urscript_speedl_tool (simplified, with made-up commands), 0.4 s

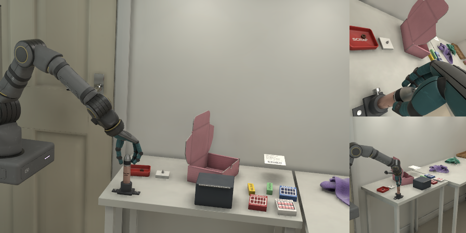R -123 556 1629, -1 100 -2, 91 1 41, 29, tips 12 18 105, 18 60 105, 3 60 105. Camera 1428, 1 24 97, 100 -6 0

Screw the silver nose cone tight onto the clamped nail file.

speedl(in_tool([-0.003, -0.002, 0.001, 0.00, 0.00, -1.99]), a=5)
rq_move(162)
set_thumb([0.000, 0.000, 0.000])
set_index([0.000, 0.000, 0.000])
set_middle([0.000, 0.000, 0.000])
